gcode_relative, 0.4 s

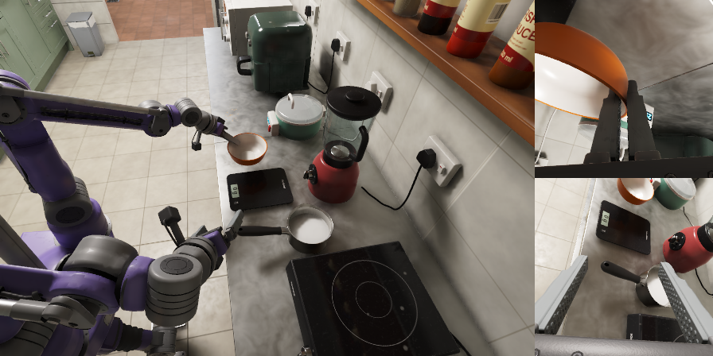R 390 -88 1137, 26 77 -58, 91 1 41, 80. L 461 376 959, 58 23 -78, -64 72 -26, 6. Camera 421 -437 1658, 13 66 -74, 98 -19 1

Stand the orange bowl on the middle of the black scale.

T1 G91 G1 X22.8 Y23.0 Z-41.6 A-23.6 B-11.2 C16.1 S80.0
T2 G91 G1 X34.6 Y-80.8 Z-1.7 A0.2 B0.4 C-9.9 S0.0
